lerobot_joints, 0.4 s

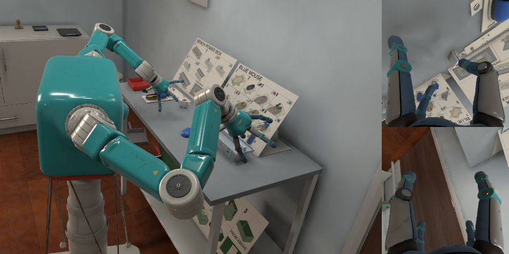R joints 57 67 -24 125 53 -94 33, 521 -313 270, 77 -5 -64, 60 38 70, 126, tips 0 -73 123, 72 0 123, 0 72 123, -72 0 123. L joints 35 98 -50 140 34 -62 8, 422 417 82, 68 17 -72, -34 94 -10, 66, tips 0 40 123, 90 0 114, 0 -40 123, -96 0 109. Torso joints 392. Base. Camera 49 -1134 795, 26 84 -48, 96 -25 10
{"right_j1.pos": 57.2, "right_j2.pos": 67.1, "right_j3.pos": -23.6, "right_j4.pos": 124.9, "right_j5.pos": 53.1, "right_j6.pos": -94.5, "right_j7.pos": 33.0, "right_grip.pos": 100, "right_thumb_x.pos": 0.0, "right_thumb_y.pos": -72.6, "right_thumb_z.pos": 123.2, "right_index_x.pos": 72.4, "right_index_y.pos": 0.0, "right_index_z.pos": 123.3, "right_middle_x.pos": 0.0, "right_middle_y.pos": 72.4, "right_middle_z.pos": 123.3, "right_ring_x.pos": -72.4, "right_ring_y.pos": 0.0, "right_ring_z.pos": 123.2, "left_j1.pos": 35.0, "left_j2.pos": 98.0, "left_j3.pos": -49.8, "left_j4.pos": 139.6, "left_j5.pos": 34.2, "left_j6.pos": -62.1, "left_j7.pos": 7.5, "left_grip.pos": 52, "left_thumb_x.pos": 0.0, "left_thumb_y.pos": 40.0, "left_thumb_z.pos": 123.3, "left_index_x.pos": 89.9, "left_index_y.pos": 0.0, "left_index_z.pos": 113.9, "left_middle_x.pos": 0.0, "left_middle_y.pos": -39.6, "left_middle_z.pos": 123.2, "left_ring_x.pos": -96.0, "left_ring_y.pos": 0.0, "left_ring_z.pos": 108.6, "t1.pos": 392.2, "forward.pos": 0.0, "left.pos": 0.0, "turn_left.pos": 0.0}

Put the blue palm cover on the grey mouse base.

{"right_j1.pos": 57.1, "right_j2.pos": 67.1, "right_j3.pos": -23.6, "right_j4.pos": 124.9, "right_j5.pos": 53.1, "right_j6.pos": -94.4, "right_j7.pos": 33.0, "right_grip.pos": 100, "right_thumb_x.pos": 0.0, "right_thumb_y.pos": -72.5, "right_thumb_z.pos": 123.2, "right_index_x.pos": 72.3, "right_index_y.pos": 0.0, "right_index_z.pos": 123.3, "right_middle_x.pos": 0.0, "right_middle_y.pos": 72.3, "right_middle_z.pos": 123.3, "right_ring_x.pos": -72.3, "right_ring_y.pos": 0.0, "right_ring_z.pos": 123.3, "left_j1.pos": 48.3, "left_j2.pos": 70.4, "left_j3.pos": -49.0, "left_j4.pos": 136.8, "left_j5.pos": 43.3, "left_j6.pos": -91.7, "left_j7.pos": 13.1, "left_grip.pos": 53, "left_thumb_x.pos": 0.0, "left_thumb_y.pos": 40.1, "left_thumb_z.pos": 123.3, "left_index_x.pos": 94.1, "left_index_y.pos": 0.0, "left_index_z.pos": 110.1, "left_middle_x.pos": 0.0, "left_middle_y.pos": -40.2, "left_middle_z.pos": 123.0, "left_ring_x.pos": -96.3, "left_ring_y.pos": 0.0, "left_ring_z.pos": 108.3, "t1.pos": 392.2, "forward.pos": -0.1, "left.pos": 0.0, "turn_left.pos": 0.0}
